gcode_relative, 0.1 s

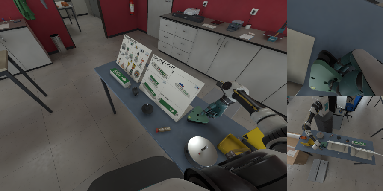R 319 -498 69, -2 91 -41, 1 -41 -91, 6, tips 15 38 124, 24 59 126, 6 59 126, -10 40 59, -21 40 54. Base. Camera 67 -31 673, 63 -19 -75, -30 -96 0

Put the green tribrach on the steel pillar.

G91 G1 X-0.2 Y-0.8 Z10.7 A0.0 B0.0 C0.0 S0.0
